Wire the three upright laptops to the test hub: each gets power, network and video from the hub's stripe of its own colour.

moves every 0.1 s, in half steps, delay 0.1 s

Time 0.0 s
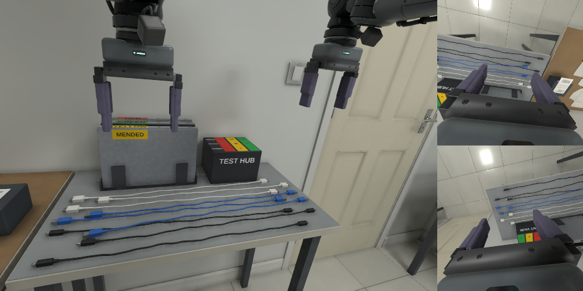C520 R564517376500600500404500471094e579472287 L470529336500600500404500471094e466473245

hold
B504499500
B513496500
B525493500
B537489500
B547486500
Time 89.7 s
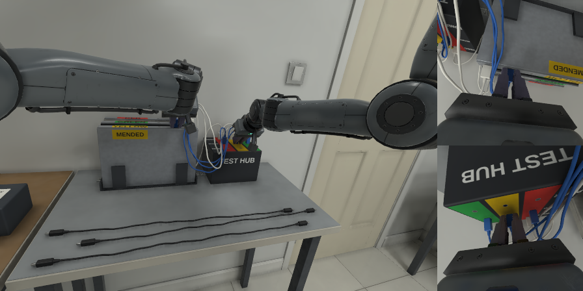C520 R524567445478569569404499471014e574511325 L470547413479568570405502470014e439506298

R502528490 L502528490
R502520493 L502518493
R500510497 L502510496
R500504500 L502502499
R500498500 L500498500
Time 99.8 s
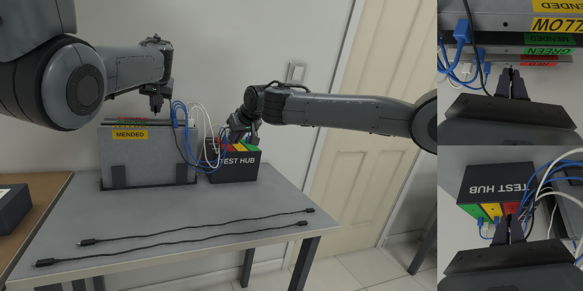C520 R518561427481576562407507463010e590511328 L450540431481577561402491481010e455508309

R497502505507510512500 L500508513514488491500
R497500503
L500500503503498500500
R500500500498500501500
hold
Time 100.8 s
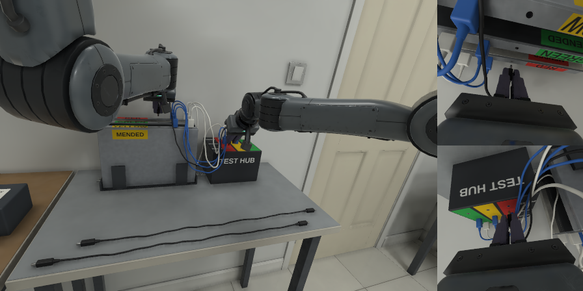C520 R516561429478570568404499471010e588512326 L450542435479570568404500471010e459509309

R499512498 L498508501
R499512498 L498508501
R500512500 L500510500
R500510500 L500510500
R500512500 L502514499
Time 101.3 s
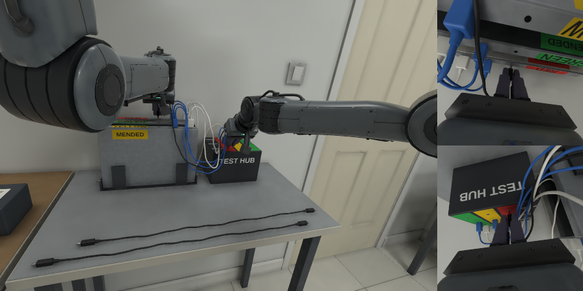C520 R516564428479571567404499471010e587512326 L450544436480571568404500472010e460509309

R502518499 L500518497
R502524496499500498500 L502524493
R502530493 L502532490
R504532492 L503534487
R504528489 L504536486
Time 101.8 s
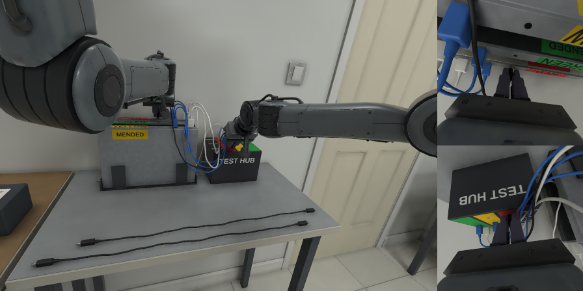C520 R516566428479569569404500471010e587511325 L450546436480569570404500472010e460509307

R504530489
R504528489 L502528490493500498500
R502520493 L502518493
R502510496 L502510496
R500504497 L500502497
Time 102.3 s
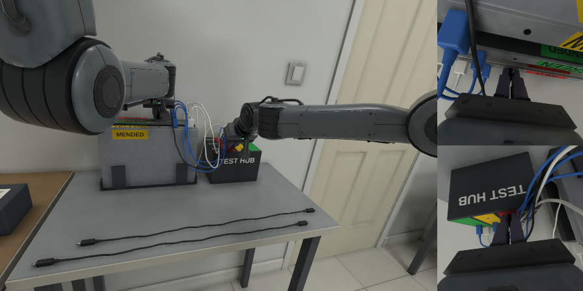C520 R516566428479569569404500471010e587512326 L450546436480569569404500471010e460509307

R500498500 L500498500
hold
hold
hold
R500498500500500500510 L500498500500500500510
hold
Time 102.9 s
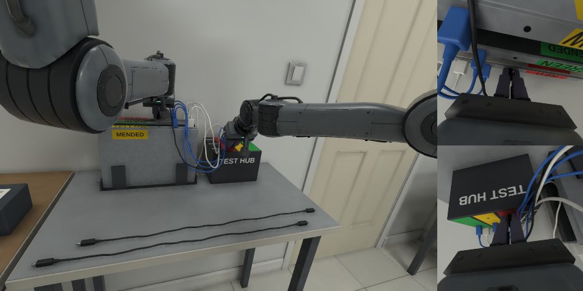C520 R516566429479571567404500471010e586512326 L450546436480571568404500472010e460509308

hold
hold
hold
hold
R503500495498496494500 L501500489493504504500
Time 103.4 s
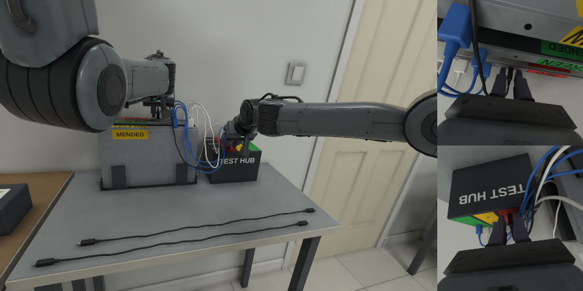C520 R516566429479571567404500471019e587512326 L450546436480571568404500472020e460509308

R507498486492486484500 L502494475483512511500
R515494480487480475500 L502488462477518513500
R522494477486478473500 L503486451473520514500
R530496473487478475500 L502486439473522514500
R535500471487478475500 L500488430473522514500
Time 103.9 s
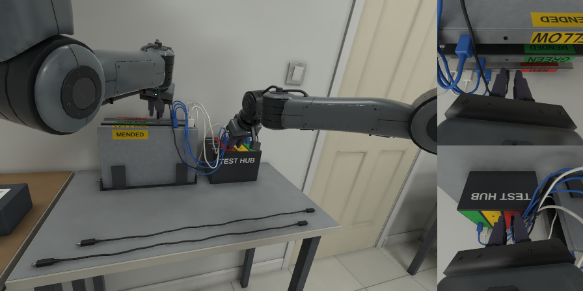C520 R521565423484581556413515454020e593511330 L451543424481581555402484489020e452509305

R541504468486478473500 L499494423473520514500
R544508469487478472500 L497498422473520514500
R549512468488480473500 L496506420473522514500
R551512468488480473500 L494516417472522513500
R553516467487480472500 L492524415472522513500
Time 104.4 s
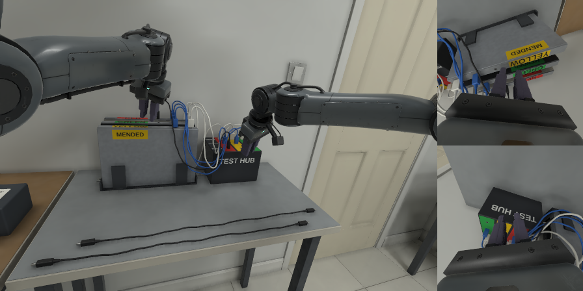C520 R534567414497590544430529435020e604509332 L450543402479590538405471514020e441508295

R554518468486480473500 L491532420473522514500
R555520470486480473500 L487538422473520514500
R557524468484480472500 L485544422472520513500
R557524471483480473500 L487548425473522512500
R557526471484480474500 L485552429475522513500
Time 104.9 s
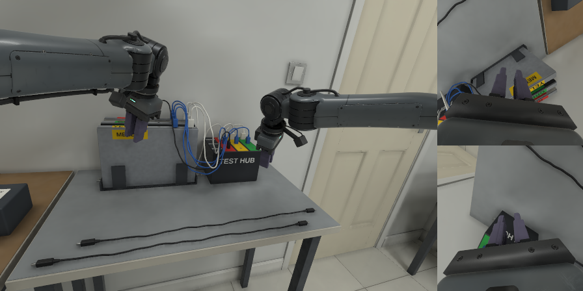C520 R548572406512594533450534420020e611506334 L447552383473594521414467539020e435506286

R555528470485480476500 L484556430475522513500
R554530471485478476500 L484558433472522513500
R554530474484478474500 L485558435472520513500
R552532475484478474500 L484558440475520513500
R549532478487478475500 L483558442475520513500
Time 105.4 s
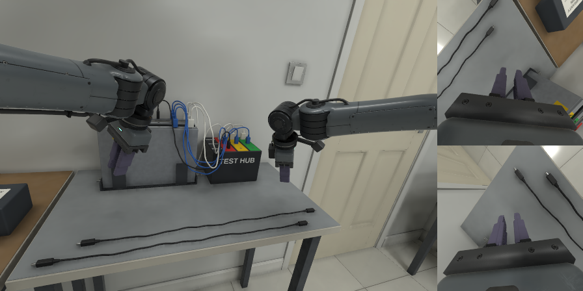C520 R564581398531593523479530407020e618503335 L442570362462593502430470565020e428503279

R548530476487476475500 L484558446473522512500
R547528479487478475500 L485556450473522512500
R543530480487480475500 L486554455473520514500
R540528482487480475500 L486550457473520514500
R537524485486478473500 L488544463473522512500
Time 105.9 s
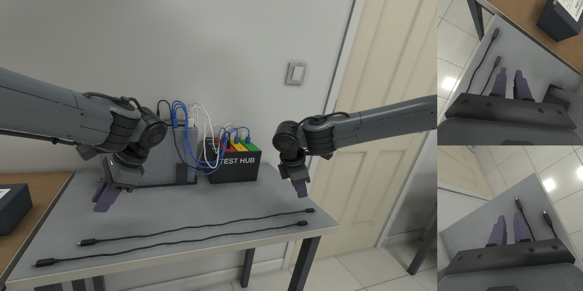C520 R576588392546586520503521402020e620501340 L438584350451586489447480582020e426502281

R533520486486478473500 L489538468473522512500
R527516488487480475500 L491532474475522513500
R519512492487480475500 L492522481476520512500
R513506497487482477500 L495514488479516509500
R506502498490488485500 L496506493485510507500
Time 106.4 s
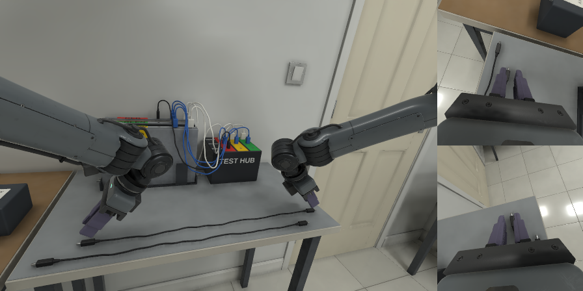C520 R583593389563575520526504404020e617501346 L435592342438576481467496594020e426502289

R503502497 L499502498493504504500
hold
R500500500
hold
hold
R500506500502500499500 L500506500501500502500
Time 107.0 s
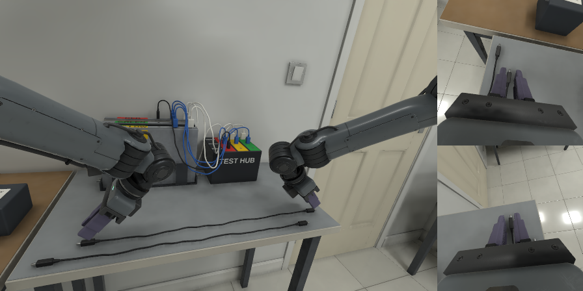C520 R584593389565573520530500405020e615501348 L435593342435573479470501595020e428503291

R499512498500502497500 L502512499
R497516500500504497500 L502518499500500503500
R497520500500504497500 L500520500
R498518501 L500518500500502503500
R500516500502500499500 L500516500500502503500
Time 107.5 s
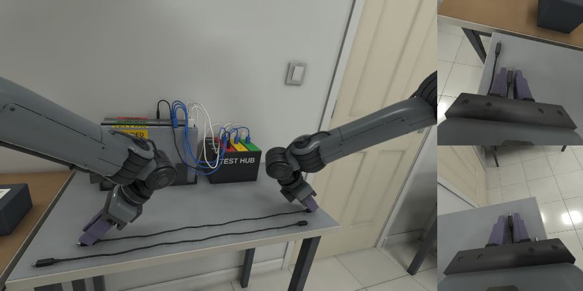C520 R583597389568571519528500404020e612502348 L435597342434572479470500595020e429504293

R500512500 L500512500500500503500
R500508500 L500508500
R500504500
hold
hold
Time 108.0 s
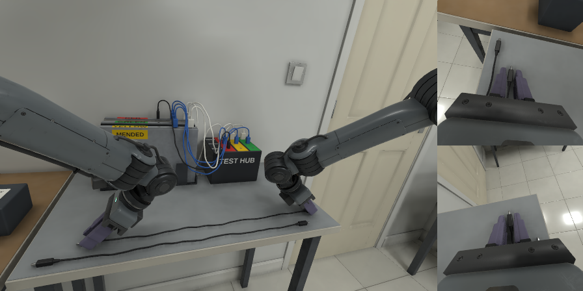C520 R583600389568571520528500404020e609503349 L435599342433571479470499595020e431504295

R500500500500500500480 L500500500500500500480
hold
hold
hold
hold
hold
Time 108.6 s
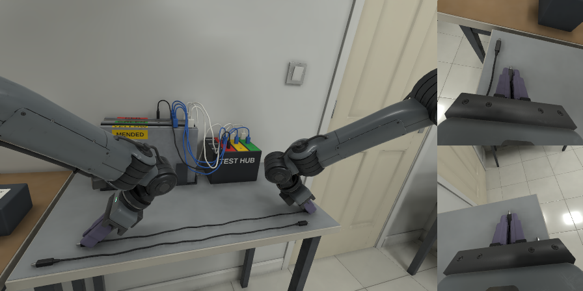C520 R583600389568571520528500404010e609503349 L435599342433571479470499595010e431504295

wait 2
R495494504506510511500 L504492507511490494500
R489486506512518521500 L507480515522482489500
R486480511513520525500 L508470522525480487500
R483476514514522527500 L510464528527480486500
R478470518516522526500 L511456535528478487500
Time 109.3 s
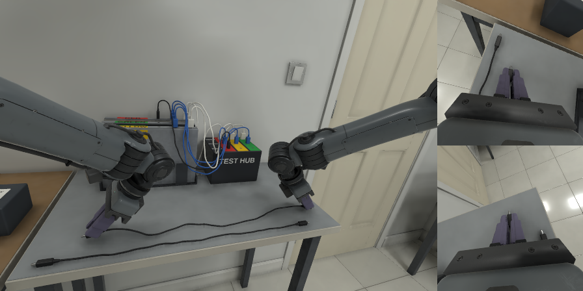C520 R581595391557580518511513402010e615502344 L437593346443580484456486589010e427503289

R477468519516520526500 L514450535528480487500
R477468522516520526500 L513446538527480486500
R475466523514520527500 L513442541524480485500
R472464526514520527500 L515440547524480485500
R472464526514520527500 L517438548527478486500
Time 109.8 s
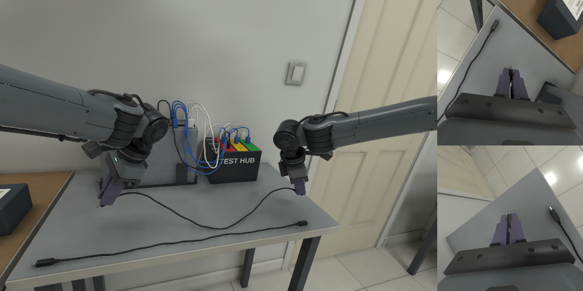C520 R574586398539590520487527405010e619502337 L441578358457590496437473573010e427503281

R470464527513520525500 L515438547527478486500
R469464528513520525500 L514438548525478487500
R469462531514522527500 L515440553525478487500
R470462530514522527500 L516440554527478488500
R469464531515522524500 L516440554527478488500
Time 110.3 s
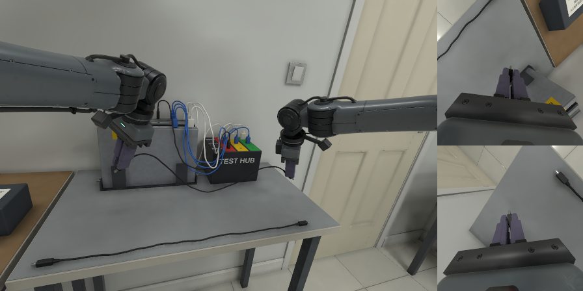C520 R565576406520594526460532414010e616505328 L446561371469594511419467549010e432505280

R467466532516522526500 L516442557527480488500
R467466535516520526500 L516446560528480487500
R467470535516520526500 L516450560528480487500
R467470538516520526500 L515454563528480487500
R465472539514520527500 L515458565527480486500
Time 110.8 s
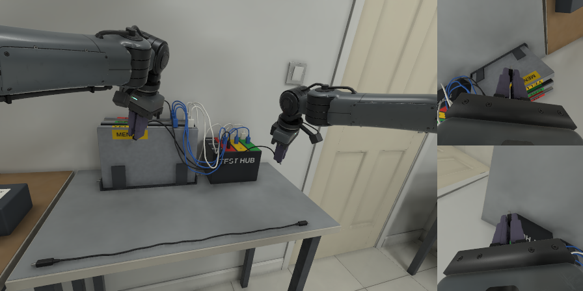C520 R557567414505593537439532428010e610507323 L449548386475593528409468526010e435506284

R465476539514520527500 L515464565527480486500
R465478539516520526500e450512484 L514472567527480486500
R466482541516520526500e449510485 L510482569527480486500
R468486540514520527500e450508490 L510488569527478486500
R471492540514520527500 L508498566527478486500e534508526
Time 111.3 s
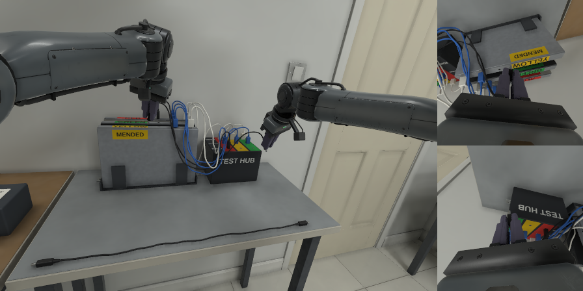C520 R547561426489585551417521448010e594511318 L453539407481585548402479497010e442508294

R472498539514522527500 L507506565527480486500
R476504533514522527500 L506512557525480487500
R477504529513520525500 L502512550527478488500
R484504521513518523500 L500510534525482490500
R493504514511516520500 L499506521521486491500
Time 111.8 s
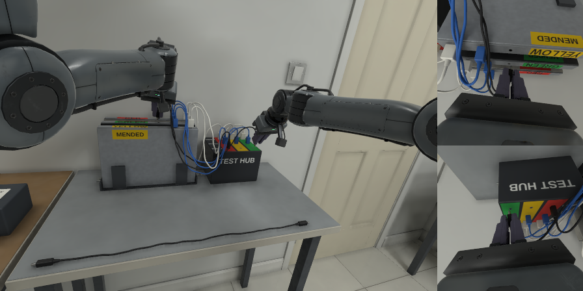C520 R540562435481574565406505467010e583512316 L454542421480574564403495475010e452510298

R497504505507510512500 L500504510512490493500
hold
L498500501
R500500500 L500502500500500500500
hold
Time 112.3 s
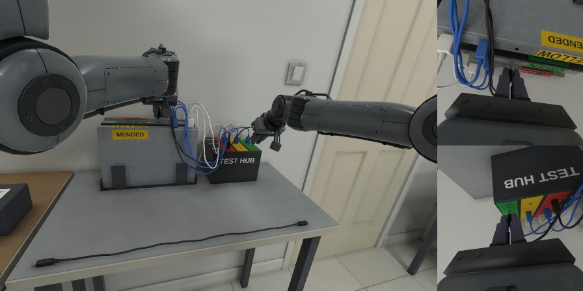C520 R540562436480571568404501471010e582512314 L454542423479571567404500471010e454511298

hold
R500502500500500503500 L500502500
R502504499 L499506498503500500500
R502506499 L499508498
R500506500 L499508498
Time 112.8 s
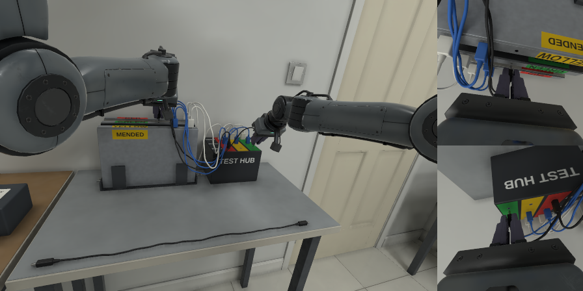C520 R540563436479571568404500471010e582512314 L454544423479570568404500471010e454511297

R501508502 L500508500
R500510500 L501510502
R500514497 L502512499
R500516497 L502516499
R502522496 L502524493
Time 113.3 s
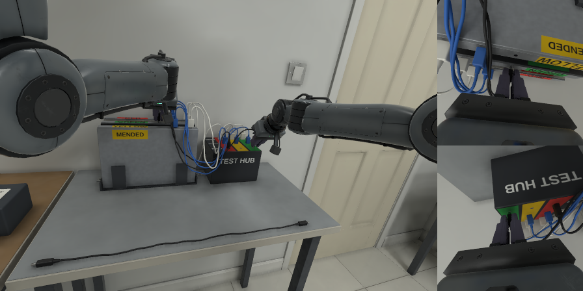C520 R540565436479570568404500471010e582512314 L454545423479569569404500471010e454511296

R502528493 L502532490
R502526490 L504534489
R504528489 L504536489
L502530490
L504528489
